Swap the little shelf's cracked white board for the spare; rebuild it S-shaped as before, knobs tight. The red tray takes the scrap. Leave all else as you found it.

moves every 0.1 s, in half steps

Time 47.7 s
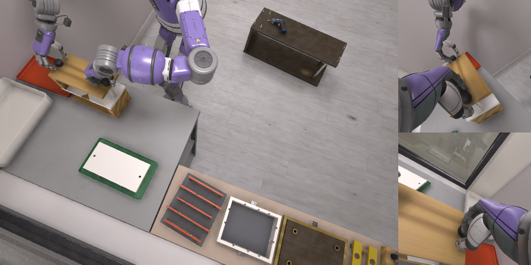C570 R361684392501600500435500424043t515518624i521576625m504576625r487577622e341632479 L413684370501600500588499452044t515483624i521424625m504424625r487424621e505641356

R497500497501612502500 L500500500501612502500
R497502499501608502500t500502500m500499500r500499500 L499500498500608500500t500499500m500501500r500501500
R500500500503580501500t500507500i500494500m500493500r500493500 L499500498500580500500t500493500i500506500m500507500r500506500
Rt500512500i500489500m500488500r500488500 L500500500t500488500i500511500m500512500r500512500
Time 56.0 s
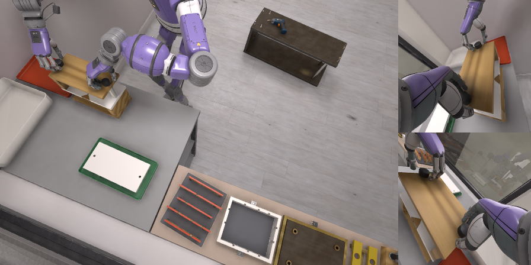C570 R361683393500600501493501400043t516518624i521577626m504576625r487576622e340640489 L413683371501600500599499514045t515484625i521424626m504424626r487424622e507647357

R500498496498612501500 L502498495503610501500t500499500
R498500494500610500500i500499500 L500498496503608501500
R498500494500610500500 L501500497503608501500
R496500495501610502500 L501500497501610502500
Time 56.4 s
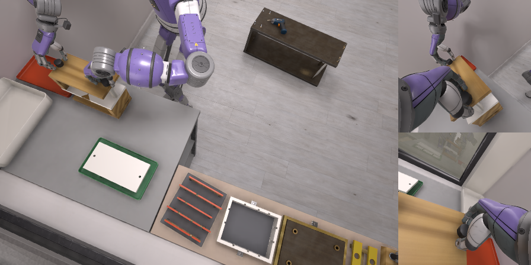C570 R361683391501600500426500433043t516518624i521576626m504576625r487576622e343643478 L413683370501600500581499442044t515483625i521424626m504424626r487424622e504646357

R497500497501610502500 L501500497501610502500
R497502499503608501500t499501500i500497500m500498500r500498500 L500500500501608502500t500498500i500503500m500502500r500502500
R500502500503574501500t499507500i500492500m500493500r500492500 L500500500500574500500t500492500i500509500m500508500r500507500
R501502502503534501500t500512500i500487500m500488500r500487500 L500500500t500487500i500513500m500513500r500512500
